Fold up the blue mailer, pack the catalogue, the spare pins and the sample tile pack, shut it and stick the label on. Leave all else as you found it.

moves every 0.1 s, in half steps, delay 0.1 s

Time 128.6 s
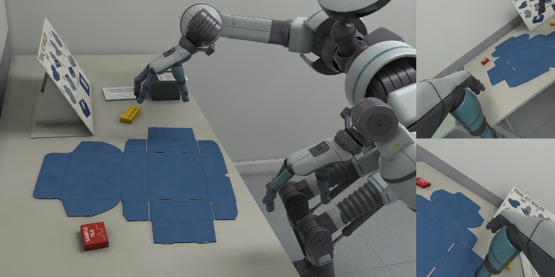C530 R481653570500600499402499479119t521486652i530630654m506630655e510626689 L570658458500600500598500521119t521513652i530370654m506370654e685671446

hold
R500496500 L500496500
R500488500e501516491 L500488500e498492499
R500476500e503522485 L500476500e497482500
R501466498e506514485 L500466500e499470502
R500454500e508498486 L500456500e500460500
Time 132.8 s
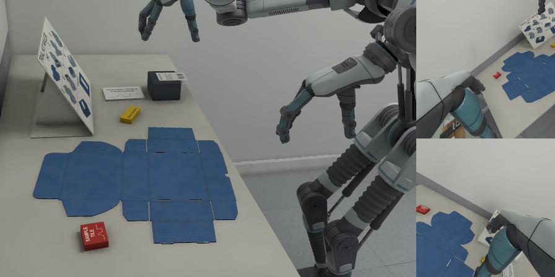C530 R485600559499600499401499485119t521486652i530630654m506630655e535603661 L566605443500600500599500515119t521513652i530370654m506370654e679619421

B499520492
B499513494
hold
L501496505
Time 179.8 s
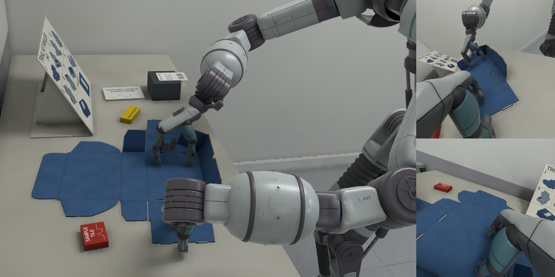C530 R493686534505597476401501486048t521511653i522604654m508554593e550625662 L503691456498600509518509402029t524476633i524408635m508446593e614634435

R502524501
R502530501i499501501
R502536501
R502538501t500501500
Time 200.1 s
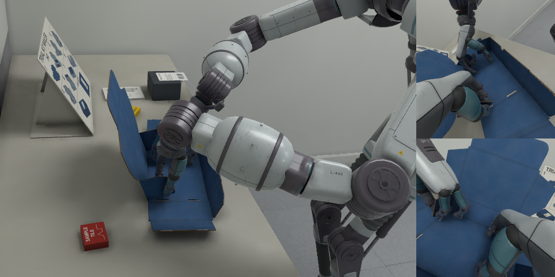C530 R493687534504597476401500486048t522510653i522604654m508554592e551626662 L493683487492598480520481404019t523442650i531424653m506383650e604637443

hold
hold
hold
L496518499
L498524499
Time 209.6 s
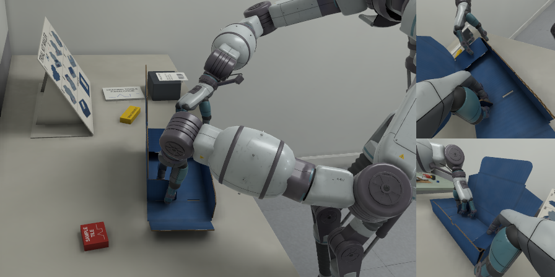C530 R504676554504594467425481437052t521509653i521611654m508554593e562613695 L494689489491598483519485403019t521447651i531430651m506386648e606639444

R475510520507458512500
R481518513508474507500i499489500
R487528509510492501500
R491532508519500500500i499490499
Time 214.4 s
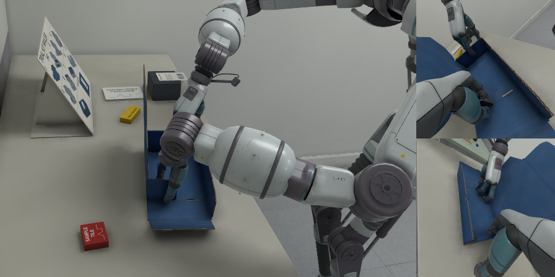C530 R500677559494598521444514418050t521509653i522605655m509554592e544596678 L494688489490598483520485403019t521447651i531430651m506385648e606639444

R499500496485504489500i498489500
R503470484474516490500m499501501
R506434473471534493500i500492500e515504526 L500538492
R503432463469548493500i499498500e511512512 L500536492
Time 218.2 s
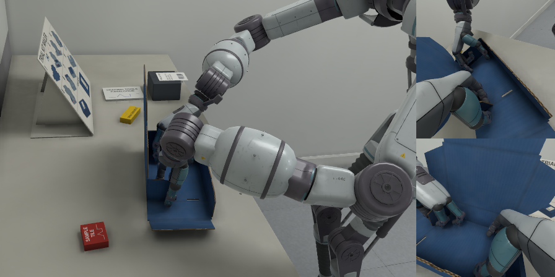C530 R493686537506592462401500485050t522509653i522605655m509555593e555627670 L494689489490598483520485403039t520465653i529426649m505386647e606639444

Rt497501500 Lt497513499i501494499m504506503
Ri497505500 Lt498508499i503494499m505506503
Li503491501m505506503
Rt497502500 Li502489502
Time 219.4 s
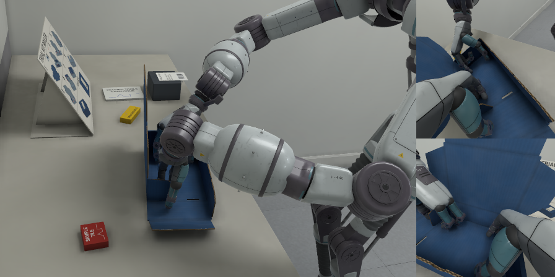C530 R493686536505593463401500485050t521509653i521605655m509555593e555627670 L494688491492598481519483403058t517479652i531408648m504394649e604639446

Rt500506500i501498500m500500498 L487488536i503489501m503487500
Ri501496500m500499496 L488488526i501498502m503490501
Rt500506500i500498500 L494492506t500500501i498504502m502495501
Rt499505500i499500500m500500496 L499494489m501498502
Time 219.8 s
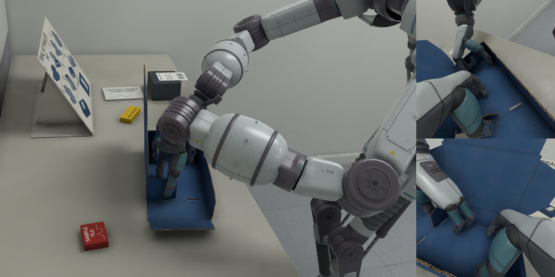C530 R493687537506593463401500485051t522507653i522604654m509554591e555627670 L493685498493597479519481404072t517479652i534397651m506379651e601639448

R503550497i499501501 L505484464i498505501m500498502
Rt499505501 L512468447i499503502
Ri499502501m500500501 L515448450i499504502m500497501
Rt499504500 L514446467m500496501
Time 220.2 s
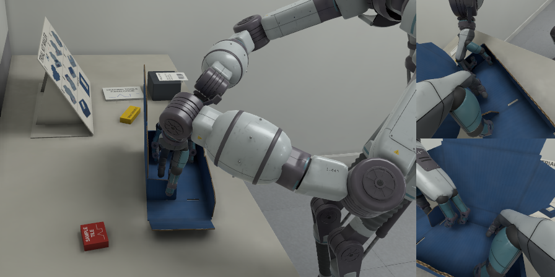C530 R492687536505593462401500485052t522506653i522603654m509554588e555627670 L495678491492597479519480404070t517479653i531403653m506376653e604635442

Rm500500502 L505466483i499501501
Rm500500502 Lm500497501
Ri499503500 Lm500497501
hold
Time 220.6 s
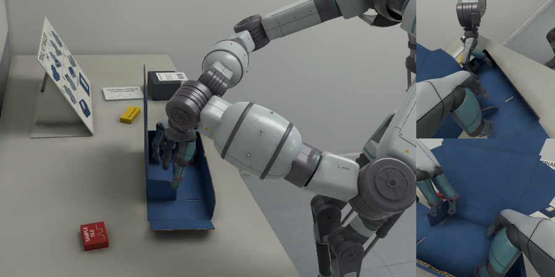C530 R492687536505593462401499485052t522506653i522603654m509554590e555627670 L497671488492597479519481404071t517479653i530404654m506372654e604633440

Rm500500501
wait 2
L492510498
hold
Rm500500501
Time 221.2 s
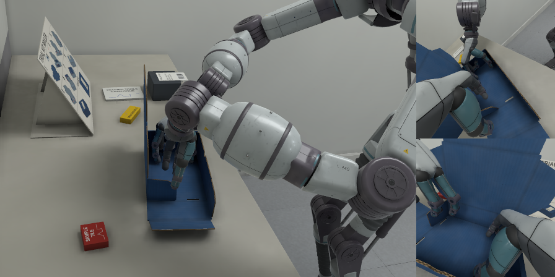C530 R492687536505593463401500485052t522506653i522603654m509554591e555627670 L497671488493597479519481404072t517479653i530404654m506370654e604633440

hold
Lt502506500i498498500m500507500
L509506497506486500500t504511500i492489500m501561477
L530502492514466502500t504511500m503575442
L548500487517452505500i494492500
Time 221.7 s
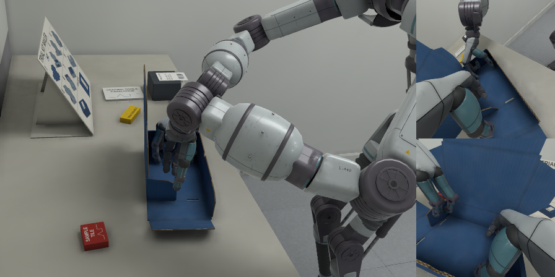C530 R492687536505592462401500485052t522506653i522603654m509554592e555627670 L500671488494598482529484406057t520488653i524395655m507427633e609635438

L552498487519446506500m502519464
L553500491521446506500m500504490
L551500490523446507500m500500495
L551500490521446506500
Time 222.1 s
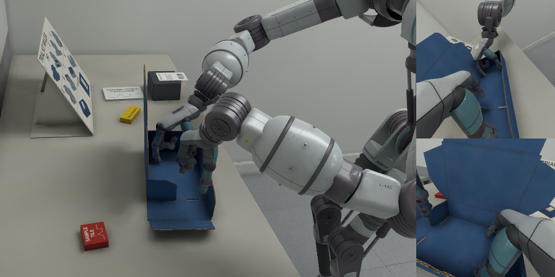C530 R492687536505593462401500485052t522506653i522603654m509554592e555627670 L512669487494600493563499422051t521491653i522393655m508447596e630639431

L553500489521446506500
L553500491521446506500m500500499
L553502491521446506500e608526508
L553500491521446506500e606534522
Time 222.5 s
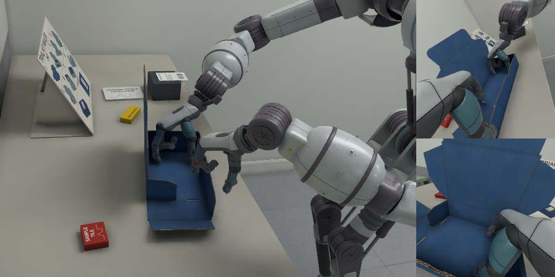C530 R492687536505593462401500485052t522506653i522603654m509554592e555627670 L523668486489599505587512452052t521491653i522393655m508446593e652643430

L553502491519446506500e605542538
L553500491519446506500e601548554
L552500493519446506500e597556571
L553502491519446506500e595562587
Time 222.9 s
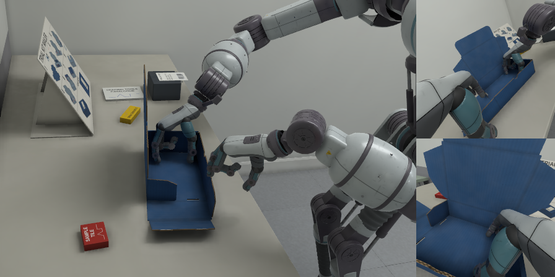C530 R492687536505593462401500485052t522506653i522603654m509554592e555627670 L535666485481597513597521490052t521491653i522393655m508446593e673652440

L553500491519446506500e588564604
L538504493514458502500e564548586
L516504496e528524546
L497506497e504508514
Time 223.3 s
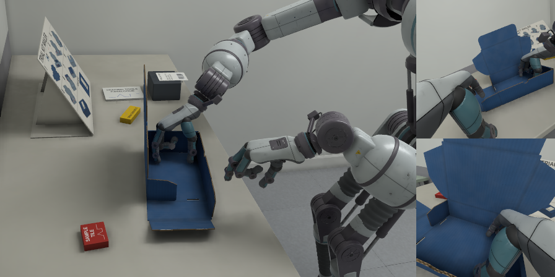C530 R493687536505593462401500485052t522507653i522604654m509554592e555627670 L543665484473595517595524520052t521491653i522393655m508446593e687661455

Le498504501
R503552497
L494504498500500500500
L494510498
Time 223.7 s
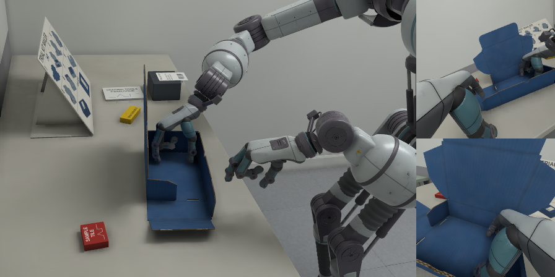C530 R492687536505593462401500485052t522506653i522603654m509554592e555627670 L543665484473595516595523519052t521491653i522393655m508446593e686661456

R503550497 L492536498
L492562500
L494576500
L490572497501502498500
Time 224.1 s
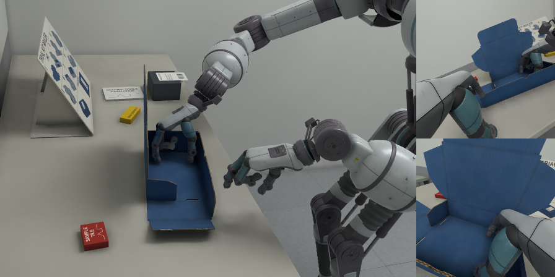C530 R492687536505593463401500485052t522506653i522603654m509554592e555627670 L543675484473595516595523519052t521491653i522393655m508446593e690663459

L474552488
L456530478
L439512479
L431504487501500496500
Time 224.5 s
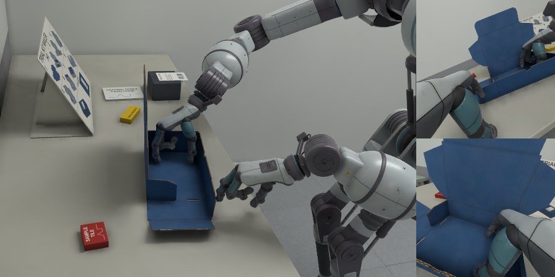C530 R493687536505593463401500485052t522506653i522604654m509554592e555627670 L537681482474595517596523518052t521491653i522393655m508446593e685664459

L426496503502502488500
L426494517501504482500
L432492532502504480500
L441494543504504480500
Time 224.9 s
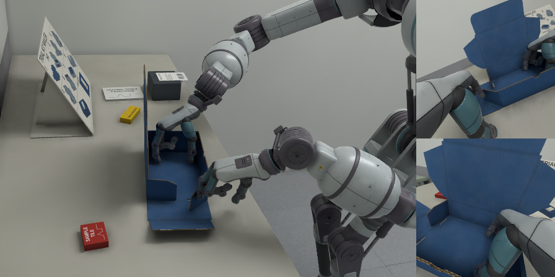C530 R492687536505593463401500485052t522506653i522603654m509554592e555627670 L524680485484597518598513517051t521491653i521394655m508446593e664665456

L455494553504504480500
L467496559504504480500
L485500564502504486500
L502502563i500499500
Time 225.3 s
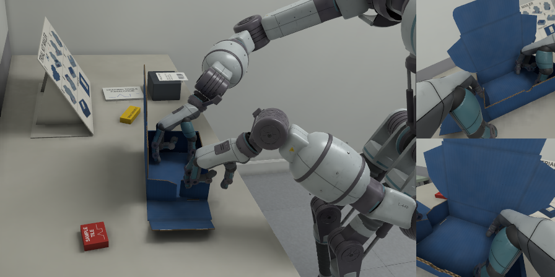C530 R492687536505593463401500485052t522506653i522603654m509554592e555627670 L518678497496598521599501515051t521491653i521393655m508446593e648666459

L515504555
L520506544501500498500
L524508532
L522508523
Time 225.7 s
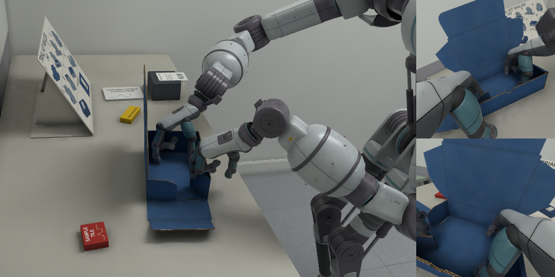C530 R492687536505593463401500485052t522506653i522603654m509554592e555627670 L523678507497598521599500515052t521491653i521392654m508446593e650669464

L518508516
L512506510i500501500
hold
L491506495
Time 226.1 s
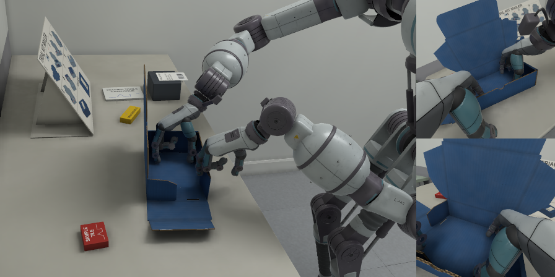C530 R492687536505593462401500485052t522506653i522603654m509554592e555627670 L527678509497598521599500515053t521491653i521391654m508446593e653670464

L468504474i501503500
L448502451
L447500427
L461500415
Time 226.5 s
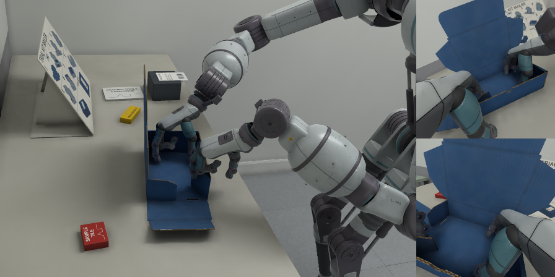C530 R492687536505593462401500485052t522506653i522603654m509554592e555627670 L520678501498598521599499514051t521491653i522394654m508446593e648667461

L485498406500500500500
L501496400498500499500
L505500395496500499500
L502504390494500498500i500499500
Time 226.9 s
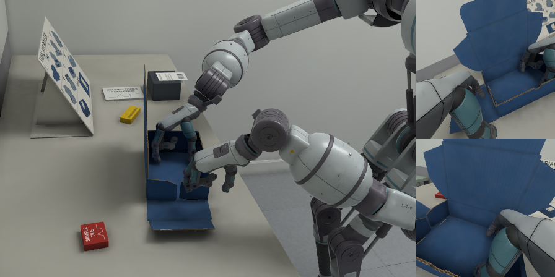C530 R493687536505593462401500485052t522506653i522604654m509554592e555627670 L519676481498598519599500514051t521491653i522394654m508446593e651661451

L501508387494500498500
L499508387494500498500
L499506387494500498500
L498506397494500498500
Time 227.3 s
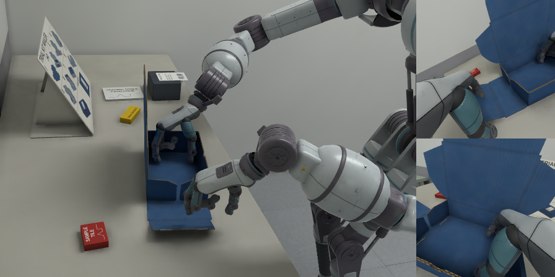C530 R492687536505593462401500485052t522506653i522603654m509554592e555627670 L520676459498599515599499514052t521491653i522393654m508446593e655654441

L499506435
L496506474
hold
hold
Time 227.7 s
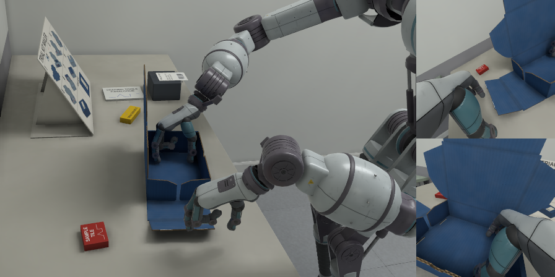C530 R492687536505593462401500485052t522506653i522604654m509554592e555627670 L521676450499599514599499514052t521491653i522393654m508446593e657651438

hold
L494506498500500500500
L494506500
hold
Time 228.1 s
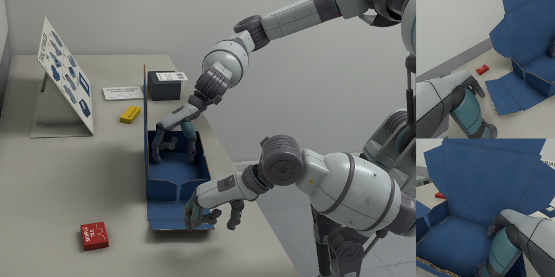C530 R492687536505593463401500485052t522506653i522604654m509554592e555627670 L521676451498599514599500514052t521491653i522393654m508446593e657652438

hold
hold
L495534496508500500500
L495560494516500501500
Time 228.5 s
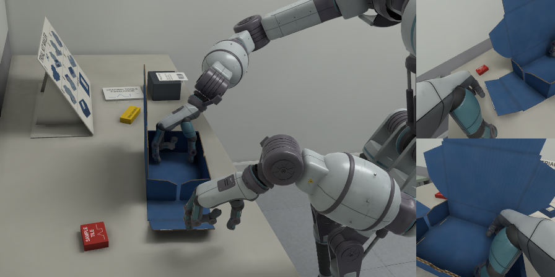C530 R492687536505593462401500485052t522506653i522603654m509554592e555627670 L521677451498599515599500514052t521491653i522393654m508446593e657652439

L496570501522500503500
L493552508526500504500
L493534523532500504500
L490518533536500505500
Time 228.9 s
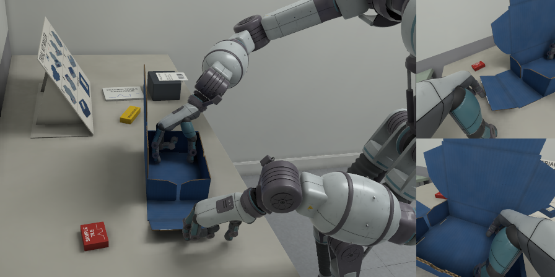C530 R492687536505593463401500485052t522506653i522603654m509554592e555627670 L521688454496594533599499514052t521491653i522393654m508446593e660656444

L489508536538500505500
L488506538539500503500e497528537
L488496532534500504500i500501500
L489484528530500503500
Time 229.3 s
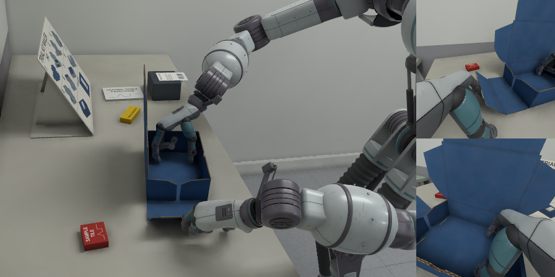C530 R492687536505593463401500485052t522506653i522603654m509554592e555627670 L520687462492582556599500514052t521491653i521393654m508446593e660661450

L491468524522500503500
L491456524516500503500i500501501
L493452529509498505500
L495456538504494507500
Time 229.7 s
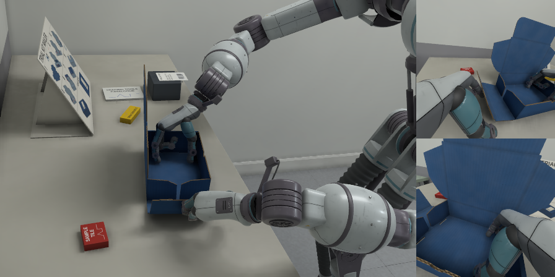C530 R492687536505593463401500485052t522506653i522603654m509554592e555627670 L519677468489575565599501515051t521491653i521393655m508446593e659663452

L494464546498488512500
L492472554493484517500i501501500
L490482560487482521500
L490488562485480523500e532542579
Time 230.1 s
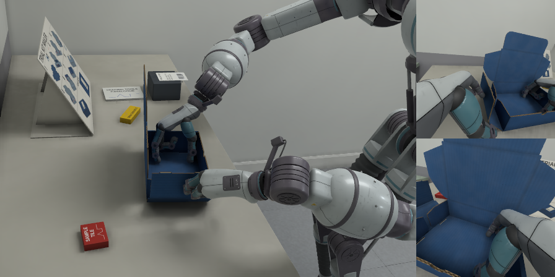C530 R492687536505593463401500485052t522506653i522603654m509554592e555627670 L518670479474576560596513525051t521491653i521394655m508446593e664668460

L494496561482480524500i501500500e534546594
L497502560480480525500
L497508558478480525500i501500500
L498512556478482525500
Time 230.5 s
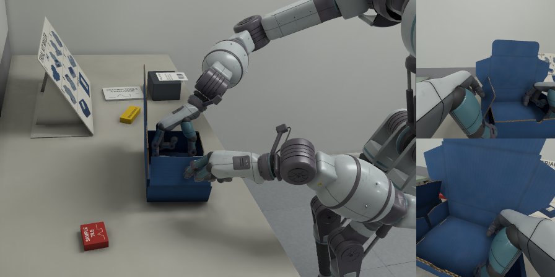C530 R492687536505593462401500485052t522506653i522604654m509554592e555627670 L517669490454577544588533534052t521491653i521393655m508446593e671676480

L494518555482486519500
L490522553486492512500e518516570
L483522541494502494500e488504511
L480520525500512479500
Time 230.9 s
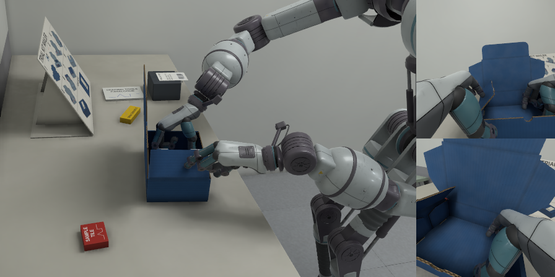C530 R493687536505593462401500485052t523507653i522604654m509554592e555627670 L516671500445577534583544535052t521491653i522392655m508446593e674680494

L476518509504518468500i501503499
L478524504505520464500
L481530494505520464500i500502500
L483536487504518466500
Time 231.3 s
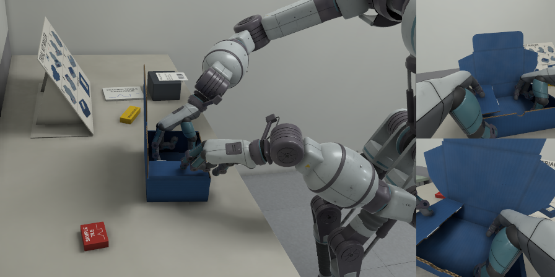C530 R493687536505593463401500485052t522507653i522604654m509554592e555627670 L514674502467585541594524526052t521491653i522393654m508446593e662677481

L488526484503512476500i499502501
hold
L495508496
hold
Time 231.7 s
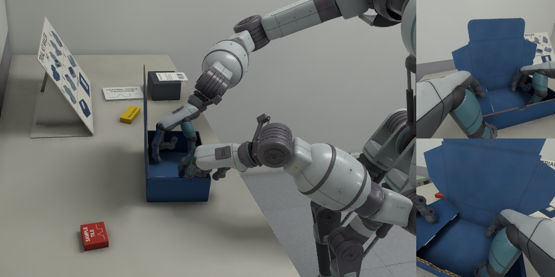C530 R493687536505593462401500485052t522507653i522604654m509554592e555627670 L514676501478587544597515521051t521491653i523393655m508446593e657675475

L493508496499502496500i498502500
L492510485493518489500
L491510474484534485500
L490512465480544490500
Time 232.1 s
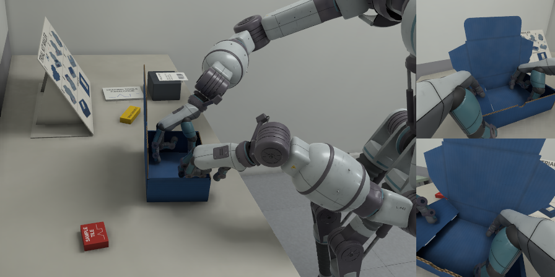C530 R493687536505592462401500485052t523507653i523604654m509554592e555627670 L514677499487590541599511508051t521491653i523393655m508446593e652671466

L490514465484548497500i497502499e464454424
L491516466489548507500i496501499e476462441
L489516467492548512500e482466451
L485512468492548514500e475468457
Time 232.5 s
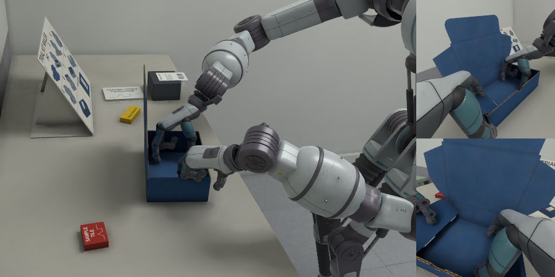C530 R493687536505592462401500485052t523507653i523604654m509554592e555627670 L514678495496593535596513476052t521491653i523392654m508446593e647664455

L478508468491548516500i496504500
L475508472490548514500i496504500
L477510474490542512500i496504500
L481518482490526505500i497504500
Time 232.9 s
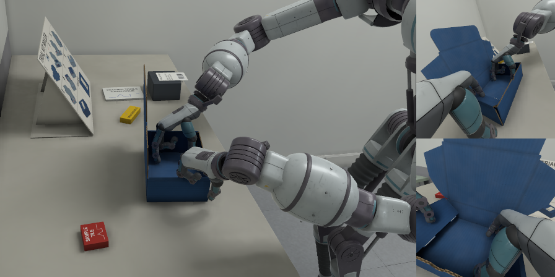C530 R493687536505593462401500485052t523507653i522604654m509554592e555627670 L511678490497595530578521441052t521491653i521392654m508446593e639656447

L488530490489508501500
L492532493482498497500i498505500
L492524493474498496500
L494528494469498493500
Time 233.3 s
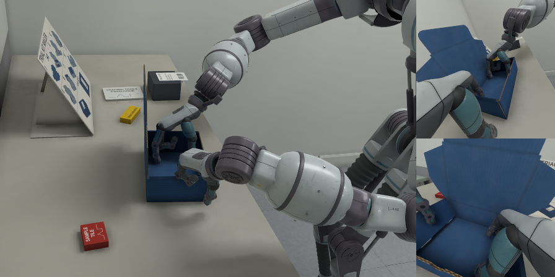C530 R493687536505593462401500485051t523508653i522605654m509554592e555627670 L510680489496598519574515435051t521491653i520394654m508445593e637654445

L494530494467498492500i499503500
R501552496 L494532492466496490500
L493534489464498489500i499504500
L493538488464498487500i499504500
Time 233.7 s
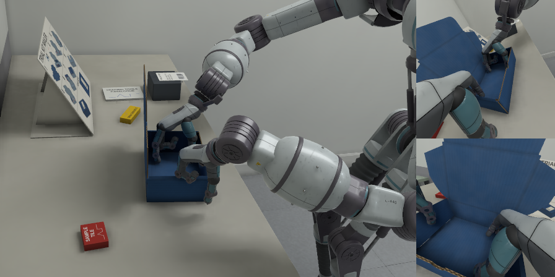C530 R493687537505592462401500485051t523508653i523605654m509554592e555627669 L510679488497600497575500434052t521491653i521393654m509446592e633651442

L495540484464498487500
L495544482469496486500i500504500
L495546482474496488500
L496546480
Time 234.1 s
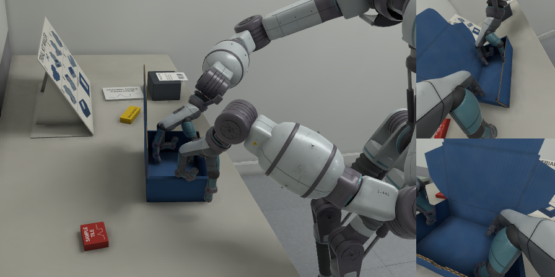C530 R493687537505592462401500485051t523509653i523606654m509554592e555627669 L510679487498597478575487435051t521491653i521394654m508445593e629649441

L496542480i500502500
L494530479
L494516479
L493504481499496489500m501502500
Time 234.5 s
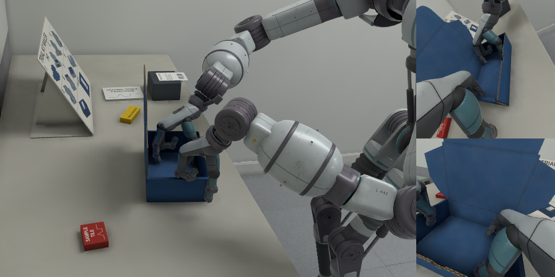C530 R493687536505592462401500485051t524508653i523605654m509554592e555627670 L511679486499597476574484435052t521491653i521393654m508445594e628648441

L494494486
L495494490500496494500
Li499507501m500500499
L493510496
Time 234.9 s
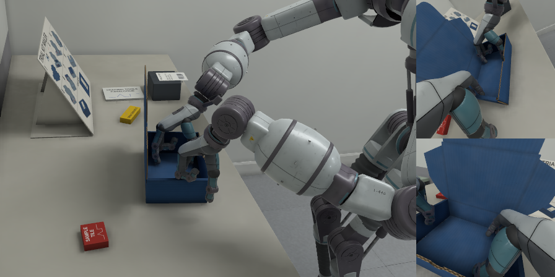C530 R493687536505592462401499485051t525507653i523604654m509554592e555627669 L511677485503597476574482436053t521491653i522389654m509447593e627647440

L493522496i499509501
L493532496i499509500
R501552502 L495538496i499509500
L495536494m499499501
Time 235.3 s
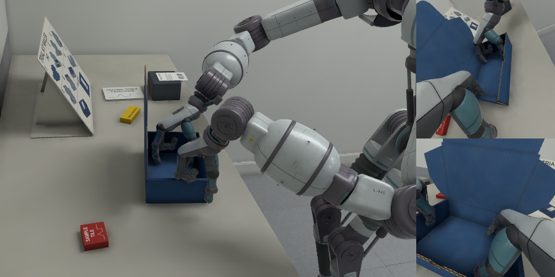C530 R493687536505592462401499485051t525508653i524605654m509554592e555627669 L510679486501597476575483436051t521491653i521393655m509447592e627648441

R501554502
L496534493498498493500m499498502
hold
Lm499498502
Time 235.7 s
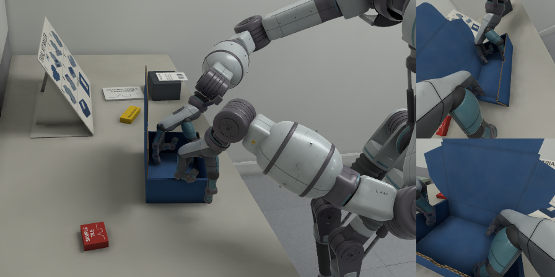C530 R493687536505592462401499485051t525509653i524606654m509554592e555627669 L510679486500597478575486436051t521491653i521394655m509447592e629648441

R499554502 Lm499498502
hold
Lm499498502
Lm499498503
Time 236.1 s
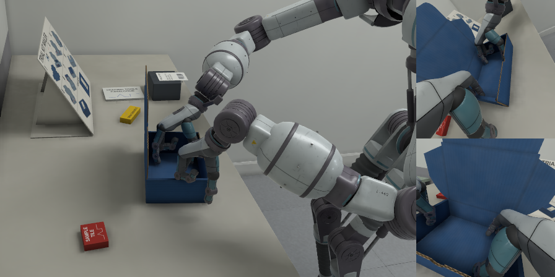C530 R493687536505592462401499485051t525509653i524606654m509554592e555627669 L510679486500598478575486436051t521491653i522393655m508446592e629648441

L496518501504500493500i499507499e497508510
L495498509519498493500
L494468519528488496500m500498502
L495434524531470501500i500502500
